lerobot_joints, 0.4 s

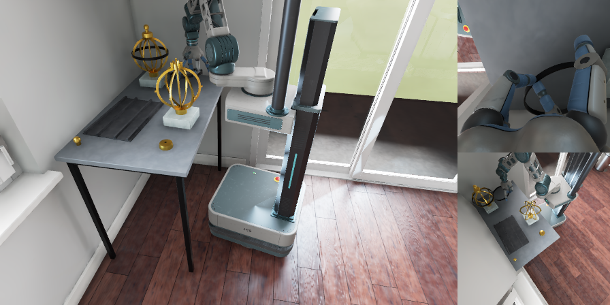R joints -18 61 25 115 0 41 -7, 476 -194 846, -1 0 -100, 81 -59 0, 0, tips 0 -6 155, 101 0 154, 0 9 156, -98 0 155. Torso joints 568. Base. Camera -201 1130 1457, 26 -74 -62, -94 -34 2
{"j1.pos": -17.6, "j2.pos": 60.7, "j3.pos": 24.9, "j4.pos": 114.7, "j5.pos": 0.4, "j6.pos": 40.5, "j7.pos": -7.1, "grip.pos": 0, "thumb_x.pos": 0.0, "thumb_y.pos": -6.5, "thumb_z.pos": 155.4, "index_x.pos": 101.1, "index_y.pos": 0.0, "index_z.pos": 154.0, "middle_x.pos": 0.0, "middle_y.pos": 9.0, "middle_z.pos": 156.4, "ring_x.pos": -97.9, "ring_y.pos": 0.0, "ring_z.pos": 155.3, "t1.pos": 567.8, "forward.pos": 0.0, "left.pos": 0.0, "turn_left.pos": 0.0}

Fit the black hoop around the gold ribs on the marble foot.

{"j1.pos": -17.5, "j2.pos": 61.5, "j3.pos": 22.5, "j4.pos": 115.6, "j5.pos": 0.4, "j6.pos": 42.0, "j7.pos": -7.9, "grip.pos": 0, "thumb_x.pos": 0.0, "thumb_y.pos": 16.9, "thumb_z.pos": 138.2, "index_x.pos": 97.5, "index_y.pos": 0.0, "index_z.pos": 156.0, "middle_x.pos": 0.0, "middle_y.pos": -25.2, "middle_z.pos": 127.4, "ring_x.pos": -97.5, "ring_y.pos": 0.0, "ring_z.pos": 155.5, "t1.pos": 567.9, "forward.pos": 0.0, "left.pos": 0.0, "turn_left.pos": 0.0}
